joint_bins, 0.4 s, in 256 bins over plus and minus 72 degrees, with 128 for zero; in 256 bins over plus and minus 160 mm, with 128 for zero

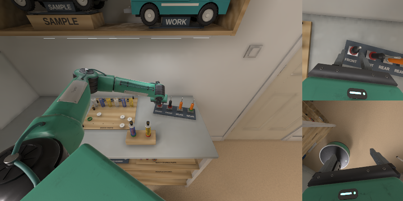R joints 11 78 -16 125 -102 93 -142, 414 -429 145, 0 0 -100, 0 -100 0, 110. L joints 83 46 -104 94 52 -65 -95, 700 314 81, 46 19 -87, 39 -92 0, 47. Torso joints 663. Base. Head 31 41. Camera 128 42 661, 64 38 -66, 51 -86 0

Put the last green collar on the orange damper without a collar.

128 128 128 128 128 128 128 255 131 151 126 148 125 128 127 108 128 128 128 128 128 128
